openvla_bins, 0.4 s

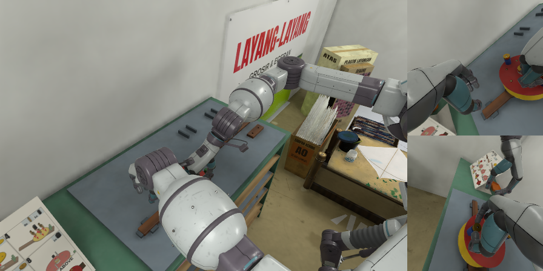R -20 174 944, -7 78 63, -84 29 -45, 13, tips 24 35 133, 28 80 135, 9 55 88. L -181 184 830, -6 78 62, 64 50 -58, 34, tips 21 -31 153, 34 -85 154, 9 -86 154. Base. Camera 1677, 7 -78 -63

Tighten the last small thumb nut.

128 128 128 128 128 128 7 119 133 128 135 122 128 128 128 128 128 128 128 128 128 128 72 128 128 128 128 128 128 128 128 128 128 128 128
